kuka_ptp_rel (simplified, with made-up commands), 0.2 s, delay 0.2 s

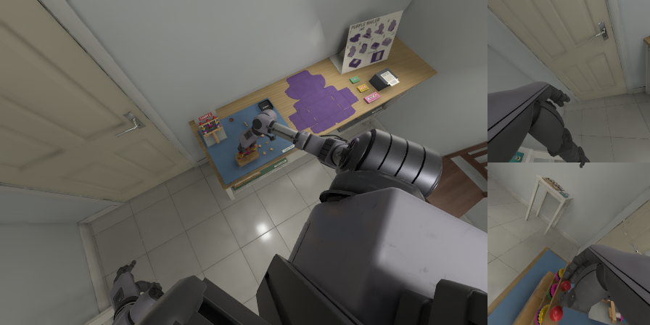R joints -8 30 87 65 -65 -74, 359 -375 984, 0 -1 -100, 49 87 -1, 24, tips 15 27 124, 22 66 125, 5 67 125, -11 40 66, -27 38 59. L joints -14 6 128 4 -77 4, 390 290 1165, 0 0 -100, -100 0 0, 96, tips 15 12 123, 26 -105 124, 5 -106 125, -16 -106 122, -40 -102 103. Torso joints 776. Base. Camera 187 -45 1861, 16 -27 -95, -86 -51 0

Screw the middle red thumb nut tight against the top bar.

R: PTP_REL {A1 8.11, A2 -4.58, A3 -8.71, A4 -10.70, A5 -14.05, A6 -21.62}
R: GRIP(24.7)
L: PTP_REL {A1 -0.03, A2 -0.17, A3 0.01, A4 -0.08, A5 0.01, A6 -0.09}
